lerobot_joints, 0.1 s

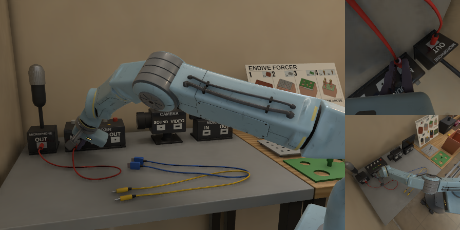R joints -17 72 -47 56 69 39 -4, 868 -3 42, 66 2 -75, 57 64 52, 12. Torso joints 453. Camera 63 598 372, 56 -79 -24, -82 -58 0
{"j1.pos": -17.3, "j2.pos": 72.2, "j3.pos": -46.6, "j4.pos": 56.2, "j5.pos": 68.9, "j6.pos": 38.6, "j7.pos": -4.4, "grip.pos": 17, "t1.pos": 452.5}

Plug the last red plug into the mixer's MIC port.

{"j1.pos": -16.8, "j2.pos": 72.7, "j3.pos": -47.0, "j4.pos": 55.1, "j5.pos": 68.3, "j6.pos": 39.2, "j7.pos": -3.5, "grip.pos": 0, "t1.pos": 452.4}
